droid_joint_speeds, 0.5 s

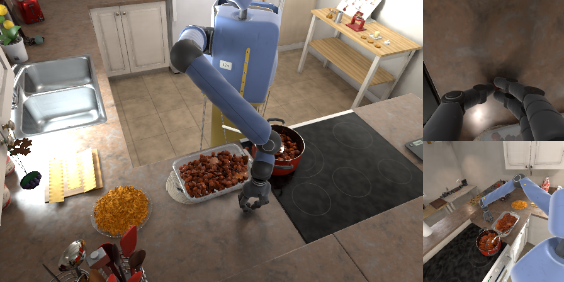R joints 113 -7 -126 78 -57 29 -111, 814 198 24, 0 -1 -100, 29 -96 1, 0, tips 0 -9 174, 15 10 176, -15 11 176. Torso joints 677. Base. Camera 1519 129 1093, -69 -12 -71, -21 98 4

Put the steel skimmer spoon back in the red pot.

[0.04, 0.00, 0.02, 0.00, -0.02, 0.03, -0.01, 0.96, 0.000, -0.014, 0.006, 0.000, 0.010, 0.004, 0.000, 0.009, 0.004, 0.000, 0.000, 0.000, 0.000]
